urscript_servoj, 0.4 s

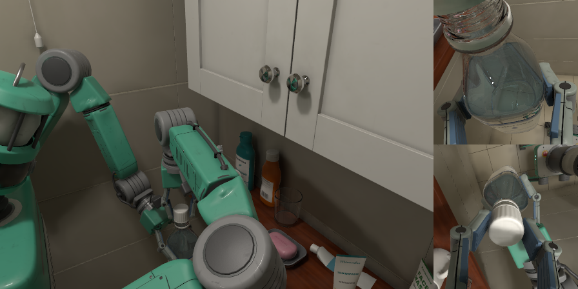R joints 115 18 96 101 -64 -98 -162, 400 -44 1288, 0 0 -100, -92 38 0, 37. L joints 149 -6 28 131 130 -42 9, 401 -48 1177, 30 -83 -48, -94 -35 0, 69. Torso joints 440. Camera 171 -621 1764, 44 78 -44, 87 -49 0
servoj([2.0136, 0.3128, 1.6674, 1.7544, -1.1174, -1.7099, -2.8261]) # right
rq_move(174) # right
servoj([2.5986, -0.0979, 0.4847, 2.2883, 2.2685, -0.7316, 0.1501]) # left
rq_move(104) # left
set_torso([0.440])

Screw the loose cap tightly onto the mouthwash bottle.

servoj([2.0333, 0.3182, 1.6217, 1.7698, -1.1083, -1.6690, -2.5446]) # right
rq_move(194) # right
servoj([2.6004, -0.0971, 0.4845, 2.2905, 2.2687, -0.7333, 0.1496]) # left
rq_move(108) # left
